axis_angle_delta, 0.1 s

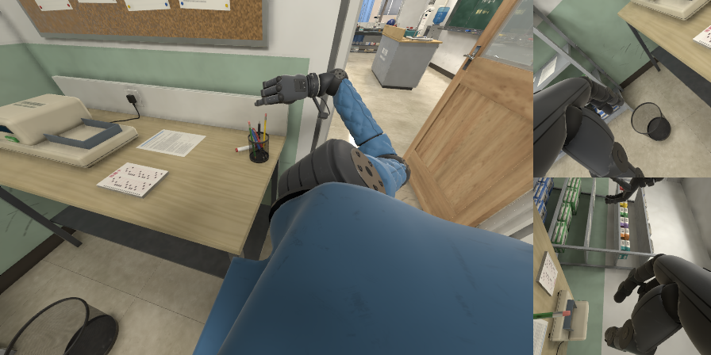R 294 -623 243, 91 -14 -39, 30 88 38, 19, tips 16 22 123, 26 71 124, 6 44 75, -13 40 67. L 495 -47 238, 0 0 -100, -100 0 0, 96, tips 17 13 122, 29 -106 123, 6 -107 125, -18 -107 121. Camera 128 -82 444, 20 -71 -68, -96 -28 0

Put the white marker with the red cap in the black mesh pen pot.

right position: 2.0 0.4 0.9; rotation: 0.45 0.13 -0.88 9.6; gripper: 2.0; thumb: 0.0 -0.1 0.0; index: -0.1 0.1 0.0; middle: 0.0 0.0 0.0; ring: 0.0 0.0 0.0
left rotation: -0.75 -0.66 -0.03 0.1
